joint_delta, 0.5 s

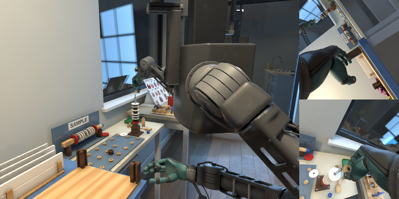R joints -37 37 81 123 43 -99 25, 196 -698 313, -1 -2 -100, 50 -87 1, 14, tips 15 28 124, 15 69 125, 7 45 62, -11 43 56. L joints -44 35 -57 125 -126 -45 21, 188 42 129, 97 23 -2, -23 97 -1, 45, tips 15 -17 124, 24 -77 126, 7 -77 125, -10 -40 66. Torso joints 371. Base. Camera 262 689 557, -11 -97 -22, -99 11 0

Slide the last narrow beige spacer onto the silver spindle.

R504483463513478523519486t501515496i501484496m500500500r500500500 L500500500500500500500499t500500500i500500500m500500500r500500500 B500500500
